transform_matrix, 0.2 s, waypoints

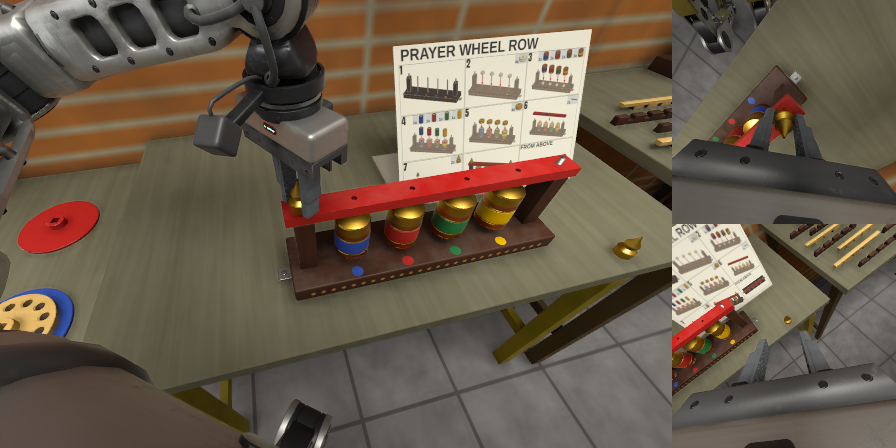R 414 -338 1017, 70 10 -71, 15 -99 0, 43. L 338 170 919, 0 0 -100, 37 93 0, 28. Base. Head 22 49. Camera 112 30 1170, 61 25 -75, 38 -93 0
right matrix: 0.698 0.147 0.701 0.414 0.105 -0.989 0.104 -0.338 0.708 0.001 -0.706 1.017; gripper: 0.043
left matrix: -0.928 0.372 -0.002 0.338 0.372 0.928 0.000 0.170 0.002 0.000 -1.000 0.919; gripper: 0.028
base: 0.000 0.000 0.000
head: 0.387 0.849

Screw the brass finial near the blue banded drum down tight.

right matrix: 0.699 0.148 0.700 0.413 0.104 -0.989 0.105 -0.338 0.708 0.000 -0.706 1.017
left matrix: -0.537 0.843 -0.001 0.338 0.843 0.537 0.002 0.170 0.002 0.000 -1.000 0.920; gripper: 0.023
head: 0.390 0.849
